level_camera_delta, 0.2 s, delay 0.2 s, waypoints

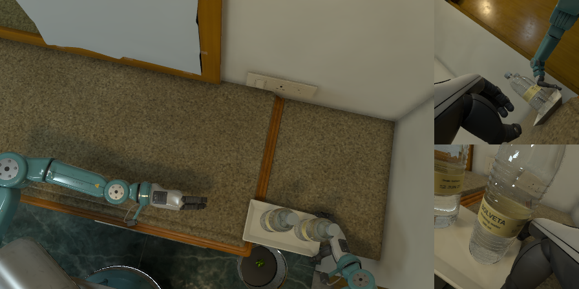R 304 1159 29, -41 90 14, 20 -5 98, 96, tips 15 -23 117, 21 114 119, 4 112 122. L -53 1042 118, 74 67 4, -66 73 17, 23, tips 15 -28 124, 21 -66 125, 4 -66 125. Camera 1900, 0 96 27, 100 0 0

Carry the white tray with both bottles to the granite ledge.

R508503499499500499500t498509503i500481506m501493501 L499500499500500500499t500500500i500500500m499500500
